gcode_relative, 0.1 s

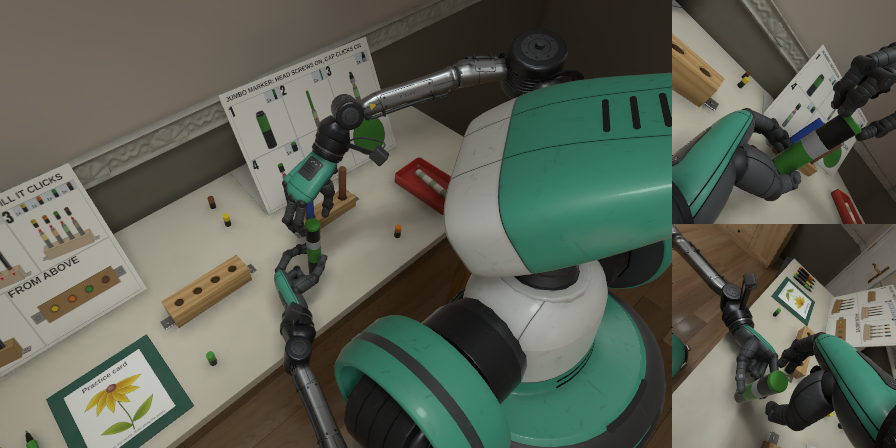R 458 22 970, 0 -1 -100, -1 100 -1, 47, tips 15 16 124, 24 78 125, 7 77 125, -10 40 66, -22 39 59. L 456 31 867, 26 -97 -1, -97 -26 0, 29, tips 16 -24 125, 24 -67 125, 10 -67 125, -11 -43 56, -22 -42 51. Base. Camera -38 385 1663, 50 -42 -75, -66 -75 -1

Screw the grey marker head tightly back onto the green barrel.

T1 G91 G1 X-2.0 Y-10.7 Z13.8
T2 G91 G1 X-1.1 Y4.1 Z3.2 A0.0 B0.0 C0.0 S45.1
T2 M100 (thumb) -0.6 4.9 -0.5
T2 M100 (index) 0.0 -6.1 0.0
T2 M100 (middle) -0.2 -6.1 0.0
T2 M100 (ring) 0.6 1.6 2.0
T2 M100 (little) -0.2 0.5 1.6
